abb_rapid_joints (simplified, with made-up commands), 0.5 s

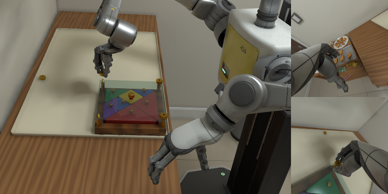R joints 108 54 -104 107 -97 95 -40, 559 -211 121, 2 -1 -100, 37 -93 2, 19, tips 16 33 134, 25 68 135, 7 68 135, -12 47 60. L joints 50 121 -44 141 84 -49 53, 472 423 234, 0 0 -100, -100 0 0, 104, tips 9 10 133, 25 -112 135, 6 -113 135, -11 -113 131. Torso joints 627. Base. Camera 714 936 810, -23 -79 -57, -97 24 6
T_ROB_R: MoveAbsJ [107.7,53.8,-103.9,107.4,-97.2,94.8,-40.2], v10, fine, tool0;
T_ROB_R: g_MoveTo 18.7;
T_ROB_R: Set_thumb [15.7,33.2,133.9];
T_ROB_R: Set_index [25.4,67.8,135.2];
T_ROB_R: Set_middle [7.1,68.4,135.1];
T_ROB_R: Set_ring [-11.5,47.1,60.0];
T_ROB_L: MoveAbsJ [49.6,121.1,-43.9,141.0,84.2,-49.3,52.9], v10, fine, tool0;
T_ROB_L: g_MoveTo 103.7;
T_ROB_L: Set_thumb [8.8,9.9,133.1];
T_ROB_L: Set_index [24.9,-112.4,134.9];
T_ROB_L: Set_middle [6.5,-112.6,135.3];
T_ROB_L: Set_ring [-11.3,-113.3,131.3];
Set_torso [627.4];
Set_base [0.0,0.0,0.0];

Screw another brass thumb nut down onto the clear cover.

T_ROB_R: MoveAbsJ [106.2,53.4,-104.4,107.6,-98.5,93.9,-39.1], v40, fine, tool0;
T_ROB_R: g_MoveTo 3.4;
T_ROB_R: Set_thumb [14.7,51.2,128.3];
T_ROB_R: Set_index [24.4,60.0,133.0];
T_ROB_R: Set_middle [6.9,59.6,131.7];
T_ROB_R: Set_ring [-11.5,47.2,60.0];
